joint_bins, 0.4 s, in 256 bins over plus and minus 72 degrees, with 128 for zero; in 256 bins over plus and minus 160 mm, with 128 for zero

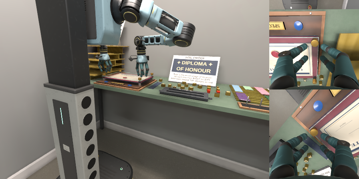R joints 58 50 -81 125 -120 91 -154, 364 -155 898, 6 -6 -100, 66 75 0, 33, tips 18 -25 131, 19 24 131, -19 24 131, -19 -24 131. L joints 53 57 -76 127 -121 86 158, 368 177 896, 8 0 -100, 1 100 0, 33, tips 18 24 131, 19 -25 131, -19 -24 131, -19 24 131. Torso joints 750. Base. Camera -515 -559 1074, 85 45 -29, 47 -88 2

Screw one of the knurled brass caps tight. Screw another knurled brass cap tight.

127 127 127 127 126 126 128 53 128 131 127 128 124 127 128 124 127 128 131 127 127 128 127 127 126 126 127 53 128 126 128 128 131 127 128 132 127 128 125 127 128 128 128 128
